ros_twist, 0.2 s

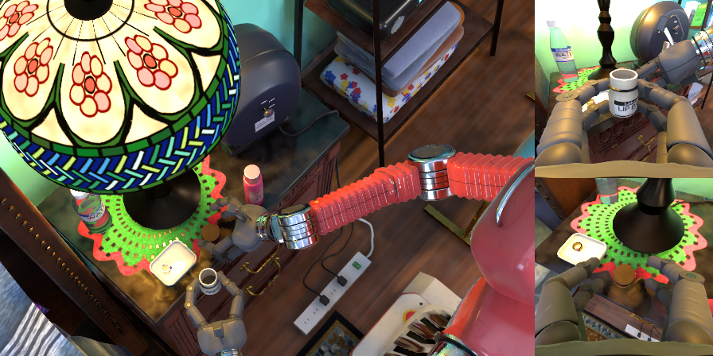R 617 205 48, 69 34 -64, 44 -90 0, 66, tips 18 -41 147, 18 41 147, -18 41 147, -18 -41 147. L 528 303 92, 83 -55 -10, -55 -83 0, 29, tips 19 22 146, 18 -24 146, -18 -27 146, -18 25 146. Camera 141 517 1589, 28 -28 -92, -74 -68 -2

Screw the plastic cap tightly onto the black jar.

right_twist: {linear: {x: 0.013, y: 0.010, z: -0.009}, angular: {x: 0.00, y: 0.00, z: 0.00}}
right_gripper: {position: 0.058}
right_thumb: {thumb_x: 0.000, thumb_y: 0.024, thumb_z: 0.000}
right_index: {index_x: 0.000, index_y: -0.027, index_z: 0.000}
right_middle: {middle_x: 0.000, middle_y: -0.027, middle_z: 0.000}
right_ring: {ring_x: 0.000, ring_y: 0.027, ring_z: 0.000}
left_twist: {linear: {x: 0.000, y: 0.000, z: 0.000}, angular: {x: 0.00, y: 0.00, z: 0.00}}
left_gripper: {position: 0.015}
left_thumb: {thumb_x: 0.000, thumb_y: 0.000, thumb_z: 0.000}
left_index: {index_x: 0.000, index_y: 0.000, index_z: 0.000}
left_middle: {middle_x: 0.000, middle_y: 0.000, middle_z: 0.000}
left_ring: {ring_x: 0.000, ring_y: 0.000, ring_z: 0.000}
